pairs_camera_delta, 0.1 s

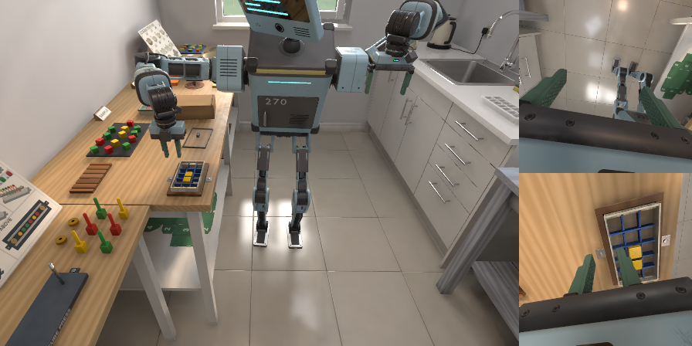R -311 -69 1053, -1 79 61, 100 0 1, 34. L 430 -283 1005, -1 80 60, -100 -4 5, 110. Base. Camera 675, 1 -80 -60

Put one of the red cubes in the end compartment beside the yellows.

R: position x=-35 y=-27 z=+33 rotation rx=+0.0 ry=-0.4 rz=-0.3 | L: position x=+0 y=+0 z=+0 | base forward=+0 left=+0 turn_left=+0.0
